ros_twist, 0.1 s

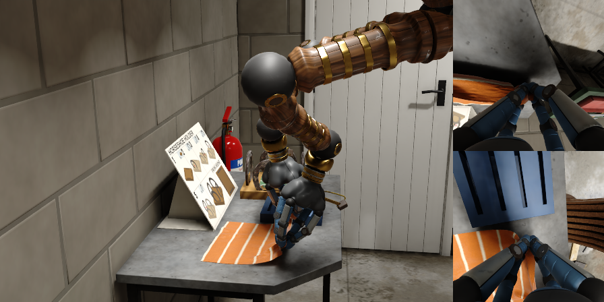R 495 -136 71, -23 -16 -96, -60 80 1, 2, tips 0 -6 182, 8 5 183, 0 16 179, -12 1 181. L 495 91 71, 35 18 -92, -83 52 -22, 8, tips 0 11 182, 9 0 183, -1 -16 183, -13 0 182. Base. Camera 364 1432 682, 20 -94 -26, -98 -20 -3

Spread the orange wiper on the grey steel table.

right_twist: {linear: {x: -0.089, y: 0.007, z: -0.103}, angular: {x: -0.17, y: 0.17, z: 0.18}}
right_gripper: {position: 0.000}
right_thumb: {thumb_x: 0.000, thumb_y: 0.000, thumb_z: 0.000}
right_index: {index_x: 0.000, index_y: 0.000, index_z: 0.000}
right_middle: {middle_x: 0.000, middle_y: 0.000, middle_z: 0.000}
right_ring: {ring_x: 0.000, ring_y: 0.000, ring_z: 0.000}
left_twist: {linear: {x: -0.094, y: -0.005, z: -0.102}, angular: {x: -0.14, y: -0.22, z: -0.29}}
left_gripper: {position: 0.000}
left_thumb: {thumb_x: 0.000, thumb_y: -0.015, thumb_z: 0.001}
left_index: {index_x: -0.021, index_y: 0.000, index_z: -0.010}
left_middle: {middle_x: 0.001, middle_y: 0.012, middle_z: -0.010}
left_ring: {ring_x: 0.020, ring_y: 0.000, ring_z: -0.010}
cmd_vel: {linear: {x: 0.000, y: 0.000}, angular: {z: 0.00}}
